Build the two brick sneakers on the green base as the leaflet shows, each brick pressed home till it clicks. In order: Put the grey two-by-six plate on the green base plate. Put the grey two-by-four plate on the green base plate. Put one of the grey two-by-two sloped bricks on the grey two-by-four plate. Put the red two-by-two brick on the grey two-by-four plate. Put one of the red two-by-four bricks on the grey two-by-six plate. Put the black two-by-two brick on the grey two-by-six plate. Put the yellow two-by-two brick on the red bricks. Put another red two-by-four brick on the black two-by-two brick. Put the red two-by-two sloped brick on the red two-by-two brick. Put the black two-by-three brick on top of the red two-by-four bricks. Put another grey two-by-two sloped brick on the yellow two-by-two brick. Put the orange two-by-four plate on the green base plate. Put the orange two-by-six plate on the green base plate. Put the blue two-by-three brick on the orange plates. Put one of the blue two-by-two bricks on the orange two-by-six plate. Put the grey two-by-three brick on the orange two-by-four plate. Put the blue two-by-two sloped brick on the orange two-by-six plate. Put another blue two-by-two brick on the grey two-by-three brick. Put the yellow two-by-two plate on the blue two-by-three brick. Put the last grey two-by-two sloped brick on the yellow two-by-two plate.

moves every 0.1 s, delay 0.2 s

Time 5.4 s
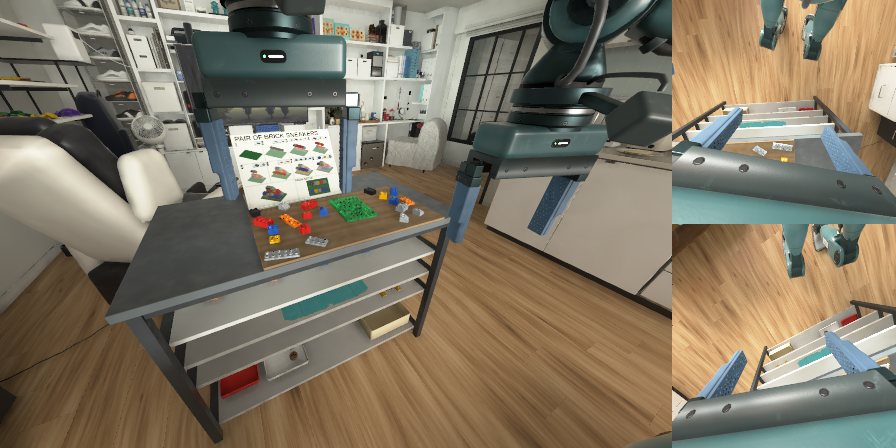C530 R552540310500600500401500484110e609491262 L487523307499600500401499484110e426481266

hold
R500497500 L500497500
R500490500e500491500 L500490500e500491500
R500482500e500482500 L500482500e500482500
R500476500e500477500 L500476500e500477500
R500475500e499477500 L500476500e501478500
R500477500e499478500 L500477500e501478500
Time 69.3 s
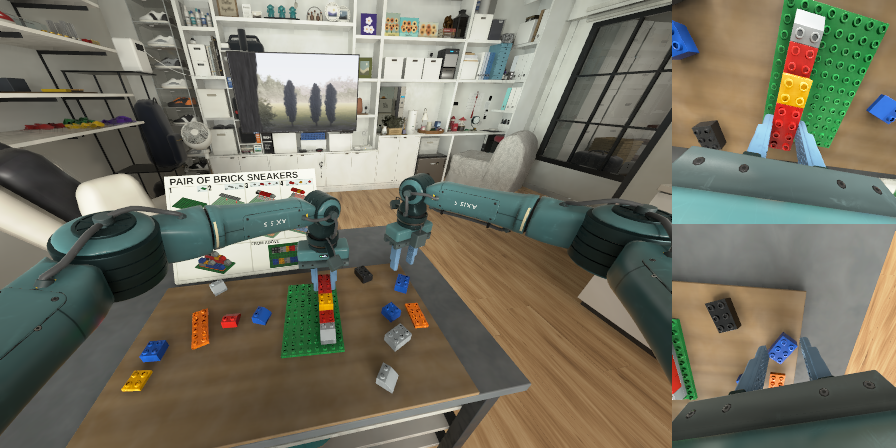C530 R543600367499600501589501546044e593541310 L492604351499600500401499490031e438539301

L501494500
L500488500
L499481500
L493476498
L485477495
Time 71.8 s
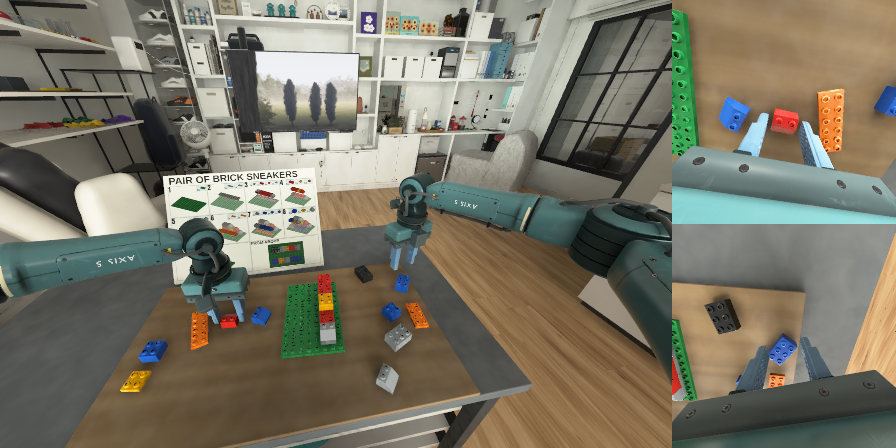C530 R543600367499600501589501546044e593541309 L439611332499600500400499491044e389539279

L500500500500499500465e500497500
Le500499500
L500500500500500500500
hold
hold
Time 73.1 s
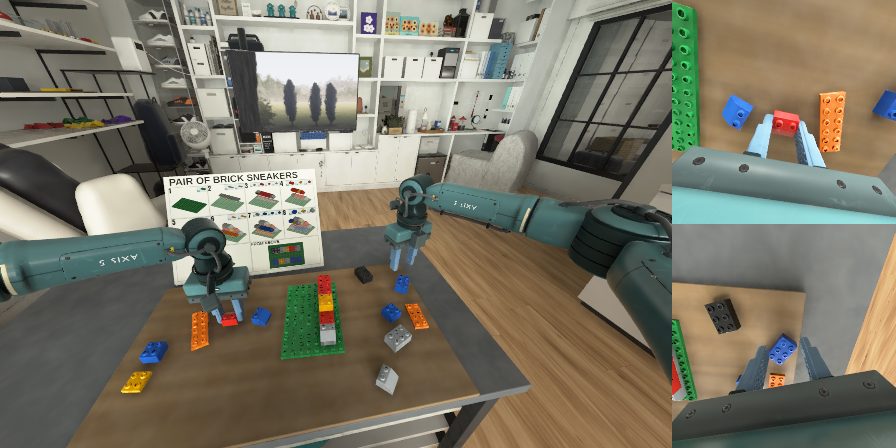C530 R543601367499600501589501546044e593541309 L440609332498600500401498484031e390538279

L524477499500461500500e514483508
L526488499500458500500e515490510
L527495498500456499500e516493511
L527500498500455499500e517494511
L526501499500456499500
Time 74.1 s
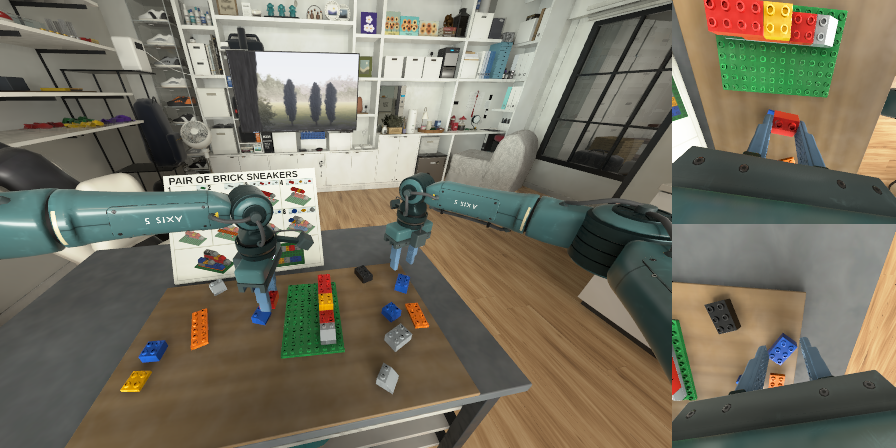C530 R543600367499600501589501546044e593541309 L465594330498600500503500400031e406526289

L527500498500456500500
L527499498500456500500
L526500498500456500500
L526500498500456500500
L525500499500458500500
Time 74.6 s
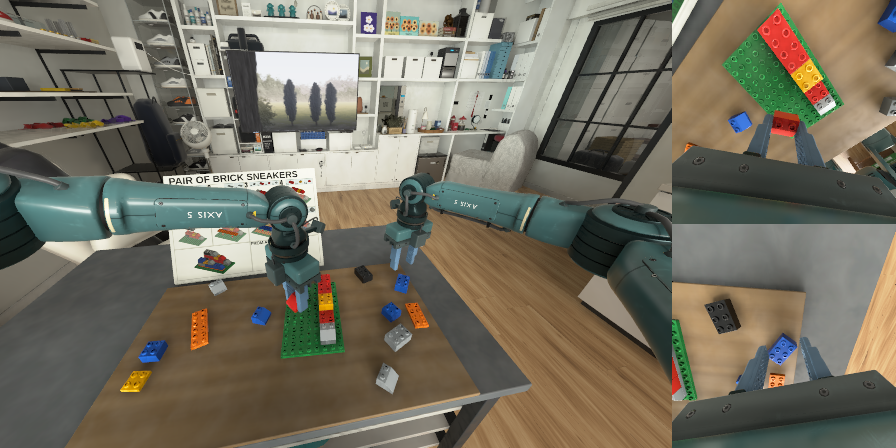C530 R543600367499600501589501546044e593541309 L480594330499600500575501434031e417523293

L521500499500464500500
L517501499500470500500
L512507499500480500500
L508514499500487500500
L504518500
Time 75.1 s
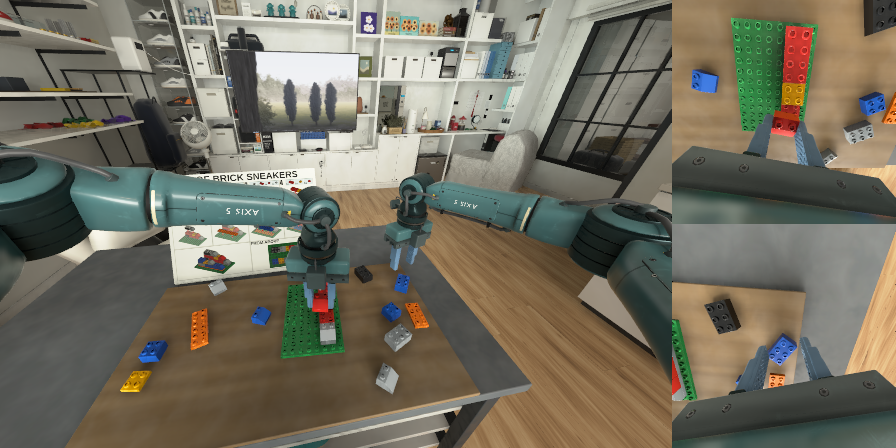C530 R543600367499600501589501546044e593541309 L492594329499600500600501499031e428521295

L501516501
L500510500
hold
L500500500500499500500
L500500500
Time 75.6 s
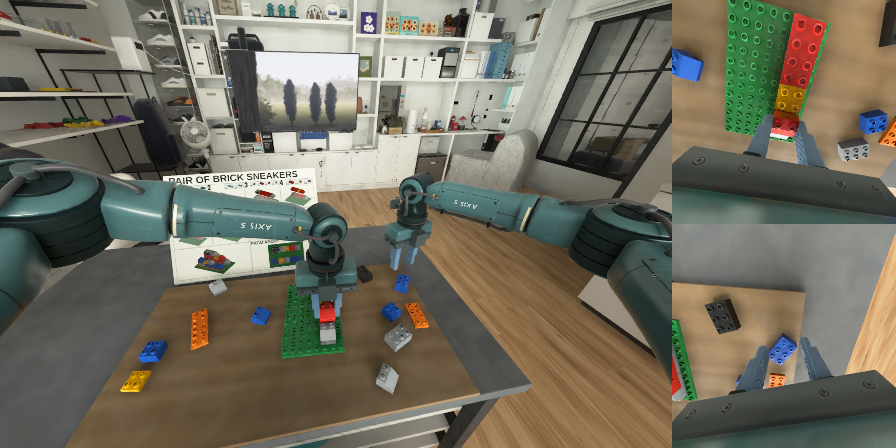C530 R543600367499600501589501546044e593541309 L494602329499600500599501510031e431524297

L500500500500500500500
hold
L499503503
L498506506
L497505505
L497502501
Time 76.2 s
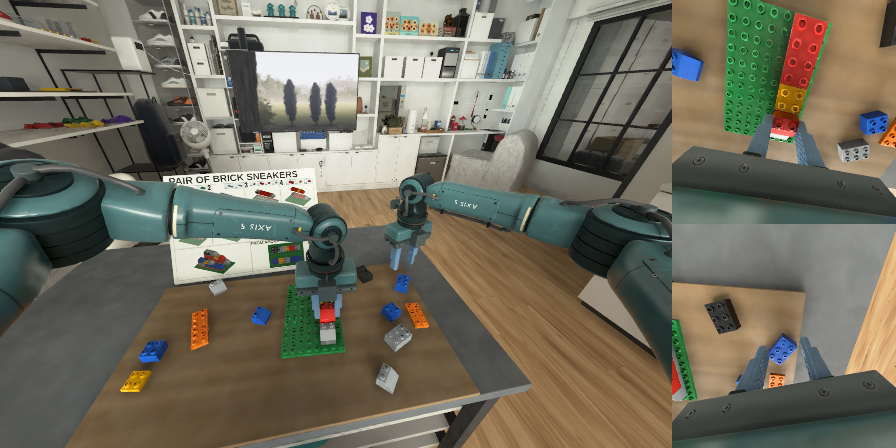C530 R543600367499600501589501546044e593541309 L494602330499600500599501511031e431524297

L501500500
L505501500
L504506499
L499512498
L498512498
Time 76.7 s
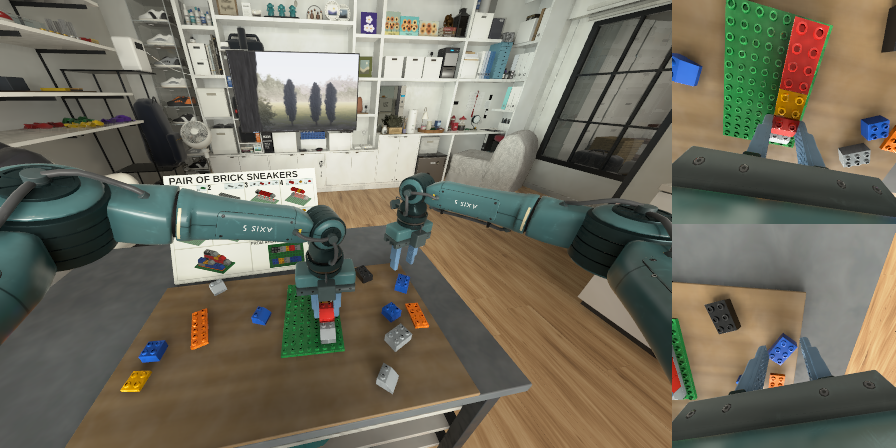C530 R543600367499600501589501546044e593541309 L494603331498600500599502511031e432525297

hold
R500501501
hold
L498509498499500500513
R499500501 L498505498
R497501501 L499499499
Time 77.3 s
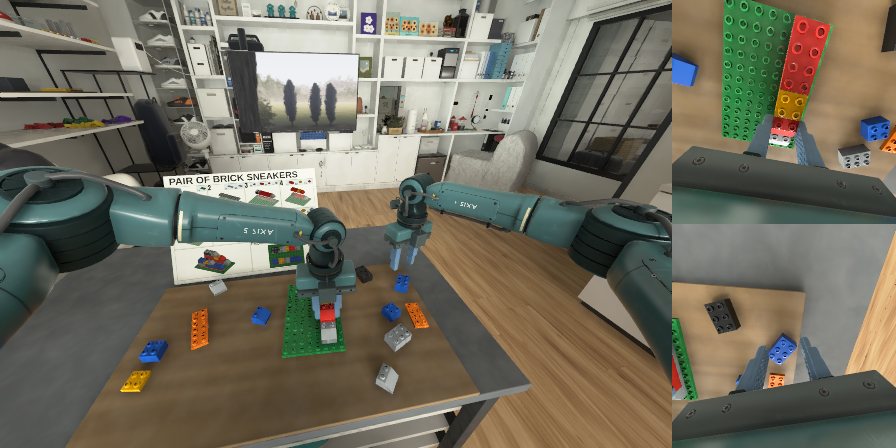C530 R543600367499600501589501546044e593541309 L494604331499600501599501511031e431526298

R495500500 L501492500
R494501500 L501494500
R491502501 L500491501e501491498
R488502501 L499484501e500488497
R487502501 L498480500
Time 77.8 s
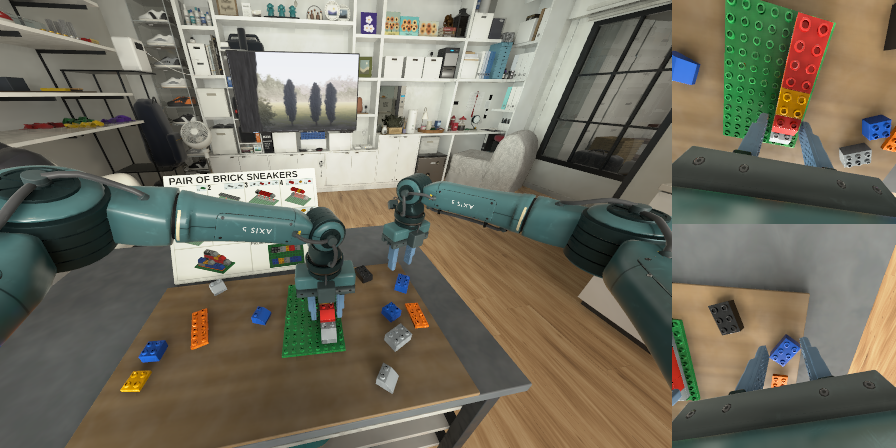C530 R541600367499600501589501546044e592541310 L494604330499600500599501511044e431526297

R486502501 L495481501500499500500
R485502501 L485489505500496500500
R486502501 L473497510500492500500
R485502502 L458503516500488500500
R485502502 L447505520500486500500
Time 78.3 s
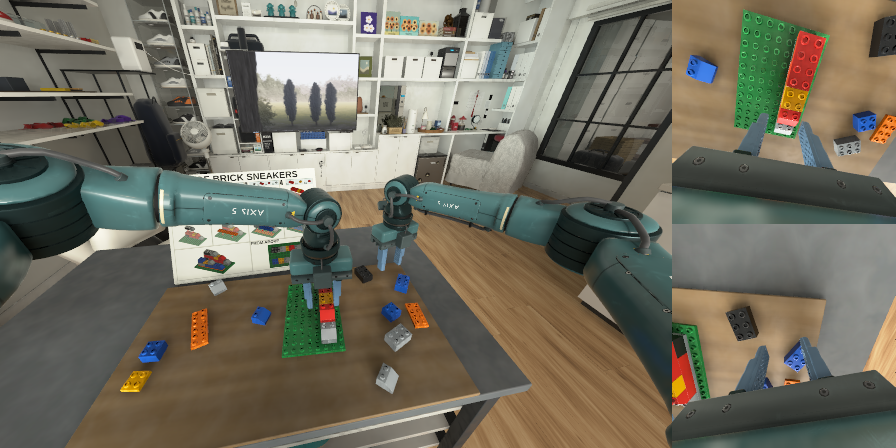C530 R534601367499600501589501546044e586541312 L490595331499600500599501513044e428520295

R485502501 L441507522500484500500
R486502501 L439508522500483501500
R486502501 L439509522500483501500
R486502501 L439508522500483500500
R486502501 L439508522500483500500
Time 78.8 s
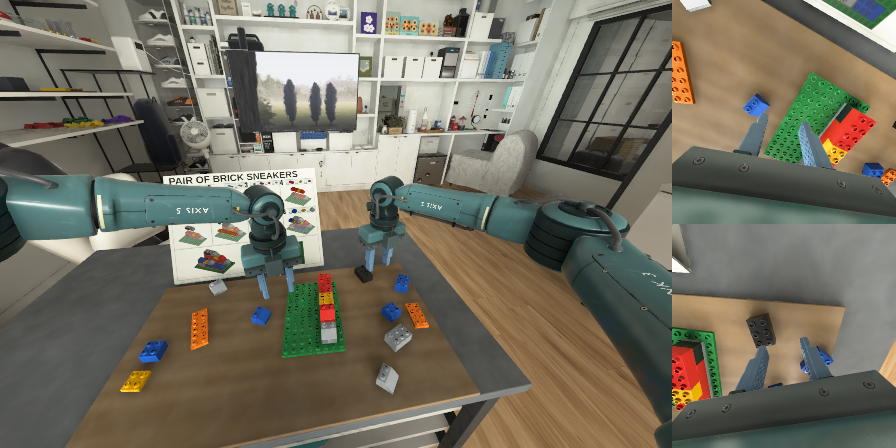C530 R526602368499600501589501546044e580542314 L463598341499600500592501539044e412523291

R487502501 L439508522500483500500
R490502501 L445508520501485501500
R493501501 L453507517501487501500e493507497
R495501501 L467505512500491500500e498504499
R497501501 L480503507500495500500
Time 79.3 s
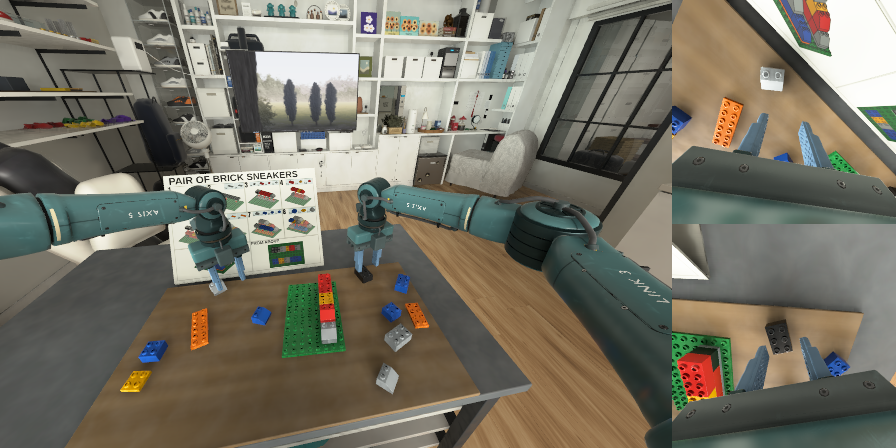C530 R520603368499600501589501546044e575543316 L431603352499600500576501565044e401529286

L491502504
hold
L500500500500500500500
hold
R500502500
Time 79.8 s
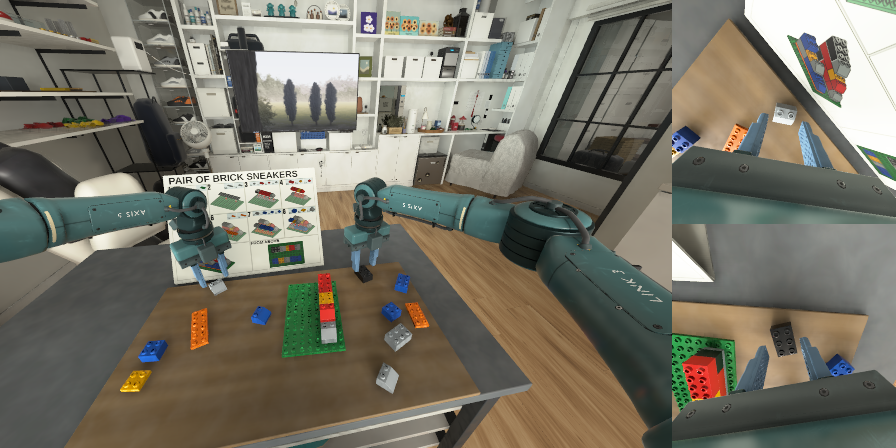C530 R518603369499600501589501546044e573543316 L420604356499600500569501572044e400530286

R500511500500500499500 L501500500
R500520500
R500519500
R500512501500500500460
R500505500500500500460
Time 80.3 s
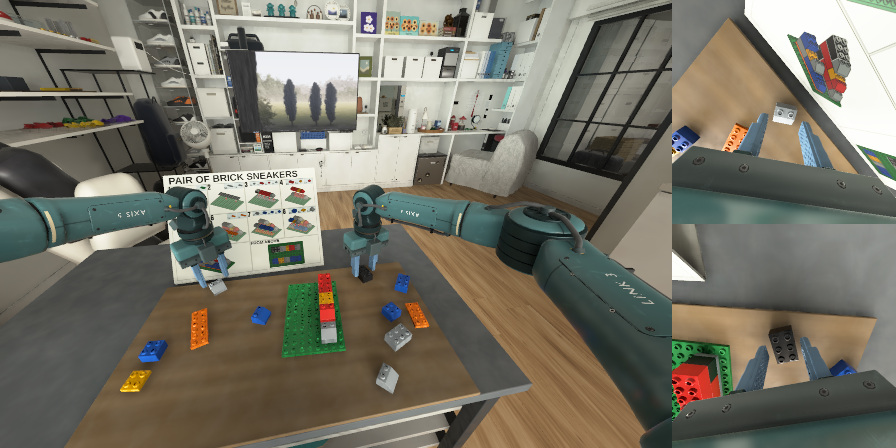C530 R518609369500600501589500546044e573545317 L420604356499600500569501572044e400530286

R500502500500500500461
hold
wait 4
R499499499
R496491497500501500500
R491480494500503500500
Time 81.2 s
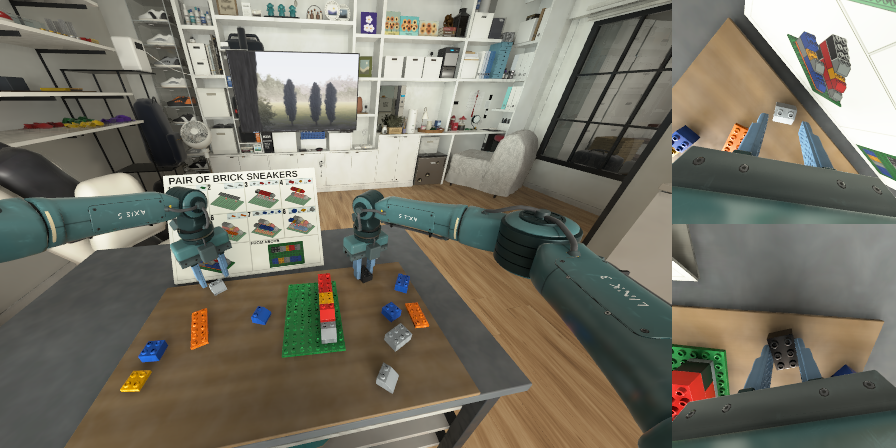C530 R518611369499600501589500546030e572546317 L420604356499600500569501572044e400530286

R482467489500507500500
R473460483500511500500
R464466477500514500500
R459479474499515500500
R463495476499514500500
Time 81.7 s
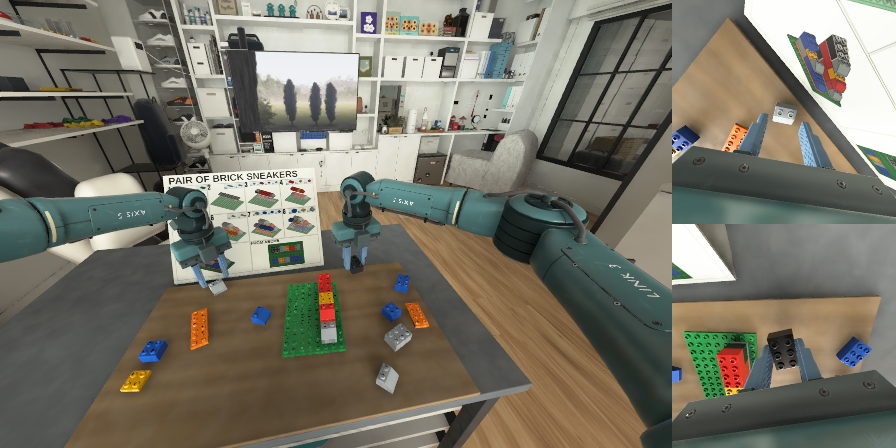C530 R509596363499600501594500535030e570540317 L420604356499600500569501572044e400530286

R469505480500512500500
R479509486500509500500e487499501
R487507491500506500500
R494503497
hold
